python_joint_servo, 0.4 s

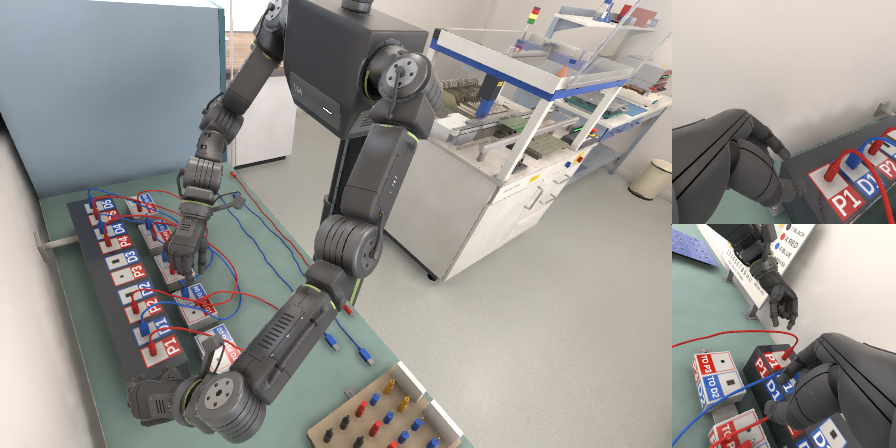R joints 30 10 -61 94 20 -52 30, 460 126 157, 1 27 -96, 78 60 18, 11, tips 13 23 104, 13 56 105, 6 37 62, -9 34 55, -18 33 50. L joints 37 23 0 37 79 -71 -32, 591 274 131, -16 -73 -67, -98 21 0, 13, tips 13 -21 104, 13 -58 106, 6 -37 62, -8 -33 56, -18 -32 50. Torso joints 934. Base. Camera 611 612 743, -56 -53 -64, -77 61 18
right.servo_j([0.521, 0.174, -1.059, 1.634, 0.343, -0.910, 0.530])
right.gripper.move(0.011)
right.move_thumb(0.013, 0.023, 0.104)
right.move_index(0.013, 0.056, 0.105)
right.move_middle(0.006, 0.037, 0.062)
right.move_ring(-0.009, 0.034, 0.055)
right.move_little(-0.018, 0.033, 0.050)
left.servo_j([0.648, 0.403, -0.002, 0.639, 1.373, -1.236, -0.562])
left.gripper.move(0.013)
left.move_thumb(0.013, -0.021, 0.104)
left.move_index(0.013, -0.058, 0.106)
left.move_middle(0.006, -0.037, 0.062)
left.move_ring(-0.008, -0.033, 0.056)
left.move_little(-0.018, -0.032, 0.050)
torso.move(0.934)
base.move(0.000, 0.000, 0.000)

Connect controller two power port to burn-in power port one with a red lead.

right.servo_j([0.553, 0.229, -1.184, 1.676, 0.241, -0.831, 0.355])
left.gripper.move(0.014)
left.move_index(0.013, -0.057, 0.106)
